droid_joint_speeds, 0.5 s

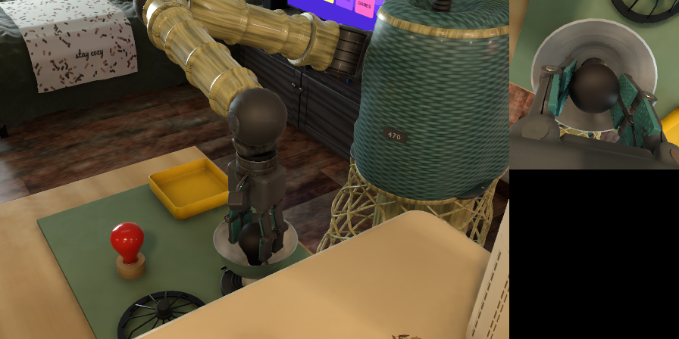R joints 114 28 74 98 -69 -84 -110, 731 -9 126, 0 0 -100, -6 -100 0, 56. Torso joints 424. Camera 1309 424 731, -67 -51 -54, -61 79 1

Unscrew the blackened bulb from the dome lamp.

[-0.04, 0.01, 0.05, -0.01, -0.02, -0.04, -0.47, 0.36, -0.002]
